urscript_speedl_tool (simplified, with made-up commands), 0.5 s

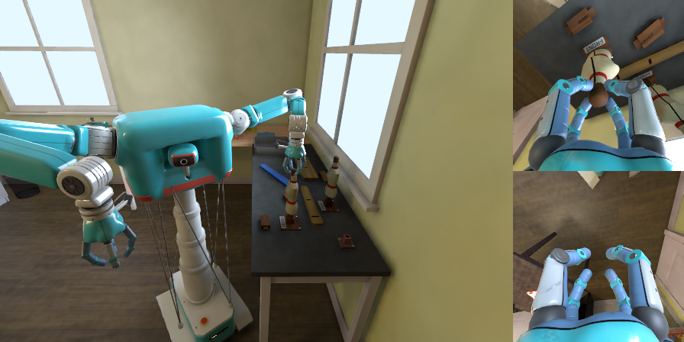R -337 437 404, -1 100 -1, 57 -1 -82, 34, tips 0 -24 123, 24 0 123, 0 23 123, -24 0 123. L 168 467 916, 1 100 0, -31 0 95, 27, tips 0 20 122, 20 0 122, 0 -21 122, -21 0 122. Base. Camera 754, 0 45 89, 100 -1 0

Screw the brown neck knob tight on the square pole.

right: speedl(in_tool([0.000, 0.000, 0.000, 0.00, 0.00, 0.00]), a=5)
right: rq_move(186)
right: set_thumb([0.000, 0.000, 0.000])
right: set_index([0.000, 0.000, 0.000])
right: set_middle([0.000, 0.000, 0.000])
right: set_ring([0.000, 0.000, 0.000])
left: speedl(in_tool([-0.001, -0.001, 0.000, 0.01, 0.00, -2.01]), a=5)
left: rq_move(186)
left: set_thumb([0.000, 0.002, 0.001])
left: set_index([0.003, 0.000, 0.001])
left: set_middle([0.000, -0.001, 0.002])
left: set_ring([-0.002, 0.000, 0.001])
set_base([0.000, 0.000, 0.000])
